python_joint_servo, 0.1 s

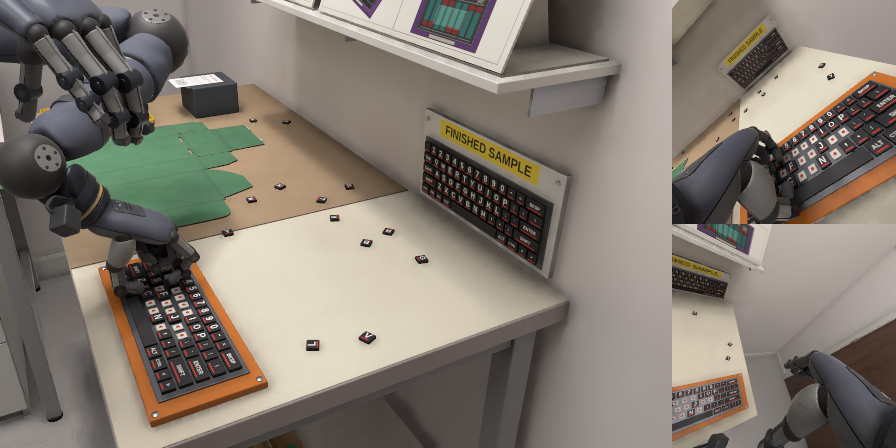R joints 110 13 -81 97 -106 96 -99, 516 35 313, 0 0 -100, 100 0 0, 96, tips 15 -12 123, 21 106 124, 4 106 125, -13 107 122, -28 104 102. L joints 81 39 -105 125 45 -106 134, 448 186 21, 2 3 -100, -69 -72 -4, 18, tips 17 -23 107, 17 -69 108, 6 -43 74, -9 -39 63, -22 -40 57. Torso joints 680. Base. Camera 891 -382 485, -29 83 -47, 95 32 0
right.servo_j([1.918, 0.234, -1.418, 1.684, -1.851, 1.681, -1.730])
right.gripper.move(0.096)
right.move_thumb(0.015, -0.012, 0.123)
right.move_index(0.021, 0.106, 0.124)
right.move_middle(0.004, 0.106, 0.125)
right.move_ring(-0.013, 0.107, 0.122)
right.move_little(-0.028, 0.104, 0.102)
left.servo_j([1.419, 0.674, -1.827, 2.176, 0.789, -1.850, 2.338])
left.gripper.move(0.018)
left.move_thumb(0.017, -0.023, 0.107)
left.move_index(0.017, -0.069, 0.108)
left.move_middle(0.006, -0.043, 0.074)
left.move_ring(-0.009, -0.039, 0.063)
left.move_little(-0.022, -0.040, 0.057)
torso.move(0.680)
base.move(0.000, 0.000, 0.000)

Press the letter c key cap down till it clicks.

right.servo_j([1.920, 0.233, -1.417, 1.684, -1.850, 1.683, -1.729])
left.servo_j([1.474, 0.629, -1.895, 2.126, 0.845, -1.854, 2.324])
left.gripper.move(0.015)
left.move_thumb(0.017, -0.025, 0.107)
left.move_index(0.017, -0.068, 0.108)
left.move_middle(0.006, -0.044, 0.073)
left.move_ring(-0.010, -0.040, 0.065)
left.move_little(-0.022, -0.039, 0.059)
